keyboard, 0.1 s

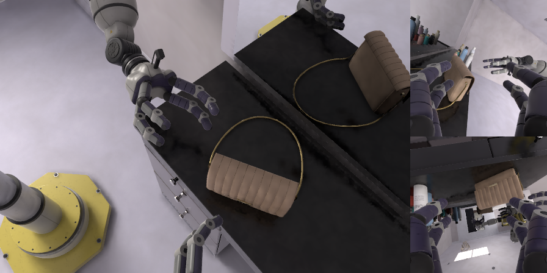R 76 813 93, 56 54 63, -66 -18 73, 169, tips 29 -98 235, 29 97 235, -29 97 235, -29 -97 235. L -47 793 447, 61 -7 -79, -72 -47 -52, 150, tips 29 88 234, 29 -88 234, -29 -88 234, -29 88 234. Camera 1018, 0 89 46, 100 0 0

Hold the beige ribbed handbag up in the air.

R> d4 f2 w2 i1 q1 l2 L> d8 f9 s7 i1 q3 l1
